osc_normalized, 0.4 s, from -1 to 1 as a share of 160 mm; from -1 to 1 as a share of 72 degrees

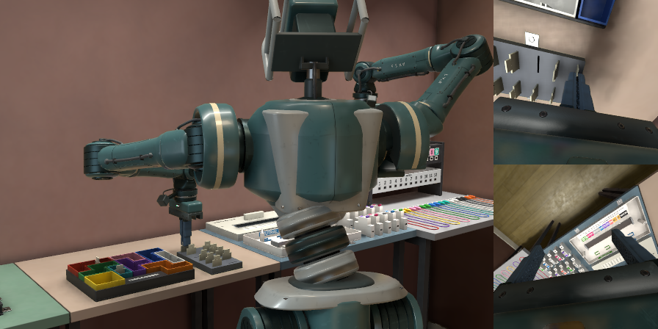R 385 -288 317, 0 0 -100, 0 100 0, 110. L 461 217 48, 0 0 -100, 92 39 0, 1. Base. Camera -1175 444 516, 96 -24 -15, -24 -97 0

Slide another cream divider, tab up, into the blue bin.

[0.000, 0.000, 0.000, 0.000, 0.000, 0.000, -1.00, -0.002, 0.006, 0.139, 0.000, 0.000, 0.000, 0.99, 0.000, 0.000, 0.000]
